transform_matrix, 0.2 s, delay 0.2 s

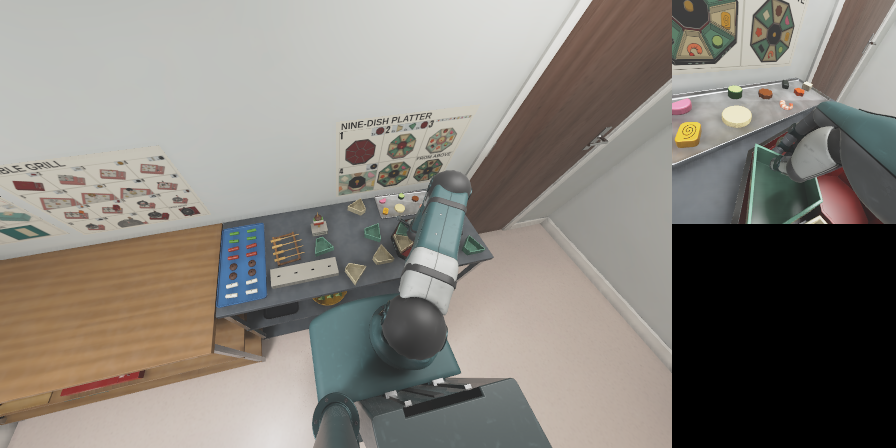R 559 -322 49, 42 14 -90, 43 -90 5, 0, tips 15 41 124, 21 52 125, 3 53 125. Base. Camera 10 158 985, 55 -11 -83, -20 -98 0
matrix: 0.802 0.428 0.416 0.559 0.406 -0.902 0.144 -0.322 0.437 0.054 -0.898 0.049; gripper: 0.000; thumb: 0.015 0.041 0.124; index: 0.021 0.052 0.125; middle: 0.003 0.053 0.125
base: 0.000 0.000 0.000

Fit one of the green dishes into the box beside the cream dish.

matrix: 0.803 0.436 0.406 0.559 0.416 -0.898 0.141 -0.319 0.426 0.056 -0.903 0.042; thumb: 0.018 0.068 0.110; index: 0.020 0.039 0.119; middle: 0.004 0.045 0.121
